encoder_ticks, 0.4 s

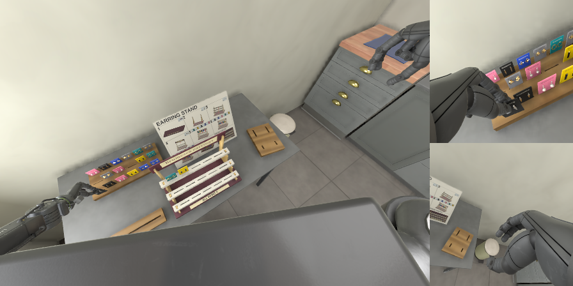R joints 75 105 -42 126 98 -80 26, 360 -399 1371, 0 0 -100, 100 0 0, 36, tips 13 15 104, 20 63 105, 5 63 105, -9 34 56, -18 32 50. L joints -18 71 -30 84 -17 -5 121, 365 487 877, 14 -28 -95, -91 -42 -1, 0, tips 12 -32 105, 20 -41 105, 5 -43 106, -8 -34 49, -18 -34 45. Torso joints 921. Base. Camera 119 -9 1575, 51 -7 -86, -14 -99 0
2902,3241,1570,3480,3163,1132,2339,36,13,15,104,20,63,105,5,63,105,-9,34,56,-18,32,50,1845,2855,1702,3000,1859,1989,3422,0,12,-32,105,20,-41,105,5,-43,106,-8,-34,49,-18,-34,45,921,0,0,2048

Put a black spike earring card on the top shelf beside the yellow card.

2902,3242,1570,3481,3163,1133,2339,36,13,14,104,20,64,105,5,63,105,-8,34,55,-17,32,49,1530,2860,1915,3322,1723,1727,3534,0,14,-44,101,19,-39,104,5,-38,103,-8,-35,48,-18,-34,44,921,0,0,2048
